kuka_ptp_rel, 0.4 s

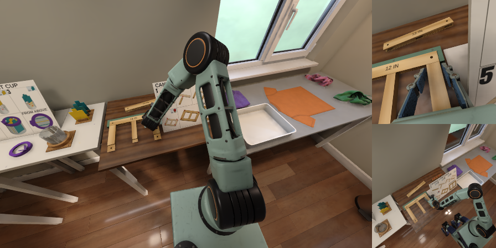R joints 1 49 39 120 -131 46 -47, 574 246 26, 70 10 -70, 14 -99 0, 47. Torso joints 362. Base. Camera -4 123 644, 63 -10 -77, -16 -99 0

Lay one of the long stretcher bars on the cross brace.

PTP_REL {A1 -0.09, A2 -3.80, A3 1.56, A4 -0.06, A5 6.90, A6 -0.30, A7 -2.75}
SET_base({forward -0.3, left -0.1, turn_left 0.00})
